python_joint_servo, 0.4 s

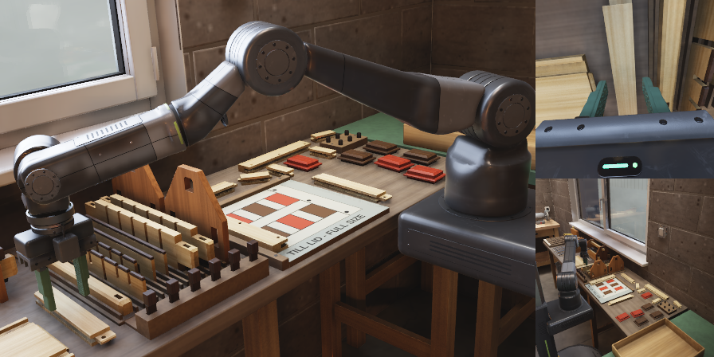R joints -64 78 24 0 77 66, 446 650 847, 0 -1 -100, -3 -100 1, 48. Torso joints 484. Base. Camera -434 1043 1359, 67 -66 -35, -71 -70 -6
arm.servo_j([-1.122, 1.368, 0.425, -0.004, 1.351, 1.148])
arm.gripper.move(0.048)
torso.move(0.484)
base.move(0.000, 0.000, 0.000)

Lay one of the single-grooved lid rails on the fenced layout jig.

arm.servo_j([-1.122, 1.397, 0.425, -0.004, 1.320, 1.148])
